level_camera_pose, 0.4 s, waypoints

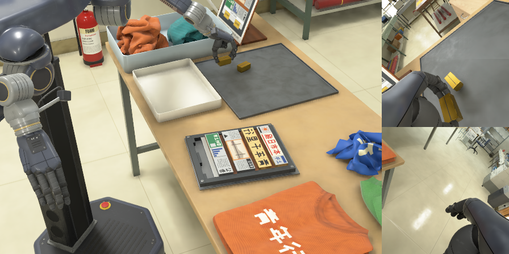R -341 796 858, 0 100 0, 52 0 -86, 96, tips 15 -12 123, 21 106 124, 4 106 125, -13 107 122, -28 104 102. L 93 991 1777, 0 100 0, -90 0 -43, 46, tips 15 -16 124, 24 -76 125, 7 -77 125, -10 -41 58, -21 -41 53. Base. Camera 1063, -2 60 80, 100 4 0
R415699465500600500552500414096t500500500i500500500m500500500r500500500l500500500 L523748694500600500410500457046t500500500i500500500m500500500r500500500l500500500 B500500500

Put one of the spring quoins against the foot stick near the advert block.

L528741671500600500401500490031t501488498i499506499m500506498r499500499l500500499
